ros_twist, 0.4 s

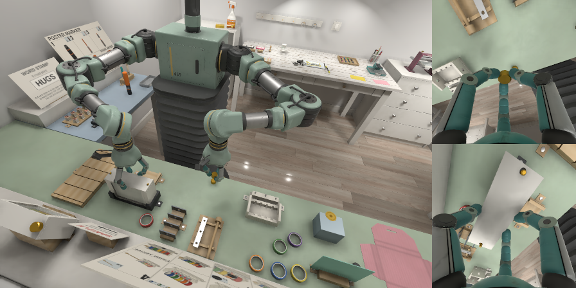R 542 -39 119, 4 -1 -100, -100 1 -4, 51, tips 0 -50 146, 21 16 144, -19 16 143. L 449 254 145, 1 0 -100, 13 -99 0, 20, tips 0 19 146, 14 -9 147, -15 -10 146. Base. Camera 911 360 742, -71 -17 -68, -29 95 6

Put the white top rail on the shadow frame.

right_twist: {linear: {x: -0.007, y: -0.032, z: 0.086}, angular: {x: 0.00, y: 0.00, z: 0.00}}
right_gripper: {position: 0.059}
right_thumb: {thumb_x: 0.000, thumb_y: -0.046, thumb_z: 0.005}
right_index: {index_x: 0.005, index_y: 0.021, index_z: 0.002}
right_middle: {middle_x: -0.014, middle_y: 0.018, middle_z: 0.003}
left_twist: {linear: {x: 0.053, y: -0.177, z: 0.063}, angular: {x: 0.01, y: 0.02, z: 1.80}}
left_gripper: {position: 0.005}
left_thumb: {thumb_x: 0.000, thumb_y: -0.003, thumb_z: -0.002}
left_index: {index_x: -0.005, index_y: 0.007, index_z: -0.004}
left_middle: {middle_x: 0.006, middle_y: 0.004, middle_z: -0.005}
cmd_vel: {linear: {x: 0.000, y: 0.000}, angular: {z: 0.000}}
